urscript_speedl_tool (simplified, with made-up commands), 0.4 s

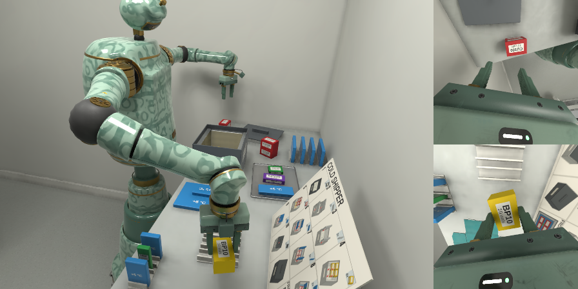R 25 512 471, 0 100 0, 99 0 11, 51. L 71 408 1495, -1 100 0, -69 -1 -73, 56. Base. Camera 1498, 1 44 90, 100 -2 0

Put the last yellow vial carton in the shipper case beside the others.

right: speedl(in_tool([0.209, 0.012, -0.106, 0.00, 0.00, 0.12]), a=5)
right: rq_move(142)
left: speedl(in_tool([0.000, 0.000, 0.000, 0.00, 0.00, 0.00]), a=5)
left: rq_move(125)
set_base([0.000, 0.000, 0.000])
